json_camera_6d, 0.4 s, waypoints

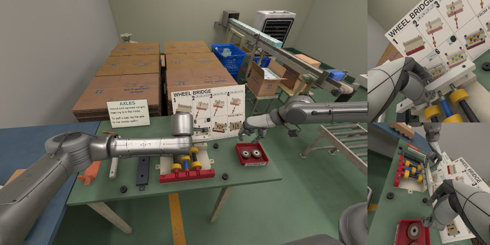R 287 79 658, 0 72 69, -92 -27 29, 19, tips 15 26 134, 16 76 135, 7 47 80, -10 43 71. L -2 78 719, 0 72 69, 12 69 -72, 15, tips 16 -35 134, 27 -65 135, 8 -66 135, -11 -47 60. Base. Camera 664, 0 -72 -69
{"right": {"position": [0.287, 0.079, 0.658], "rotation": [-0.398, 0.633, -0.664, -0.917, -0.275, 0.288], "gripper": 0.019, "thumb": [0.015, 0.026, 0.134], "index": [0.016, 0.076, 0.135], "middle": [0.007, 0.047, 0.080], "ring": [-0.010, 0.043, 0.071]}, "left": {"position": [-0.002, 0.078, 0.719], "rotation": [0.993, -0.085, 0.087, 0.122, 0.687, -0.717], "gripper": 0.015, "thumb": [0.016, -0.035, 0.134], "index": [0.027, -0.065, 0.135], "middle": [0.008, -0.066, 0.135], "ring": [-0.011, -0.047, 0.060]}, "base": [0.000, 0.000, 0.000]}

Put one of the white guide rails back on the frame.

{"right": {"position": [0.286, 0.079, 0.658], "rotation": [-0.398, 0.633, -0.664, -0.918, -0.275, 0.287], "gripper": 0.019, "thumb": [0.015, 0.026, 0.134], "index": [0.016, 0.075, 0.135], "middle": [0.007, 0.048, 0.080], "ring": [-0.010, 0.043, 0.071]}, "left": {"position": [-0.002, 0.086, 0.727], "rotation": [0.989, -0.102, 0.107, 0.148, 0.683, -0.715], "gripper": 0.000, "thumb": [0.019, -0.064, 0.121], "index": [0.023, -0.050, 0.129], "middle": [0.006, -0.051, 0.128], "ring": [-0.011, -0.046, 0.061]}, "base": [0.000, 0.000, 0.000]}
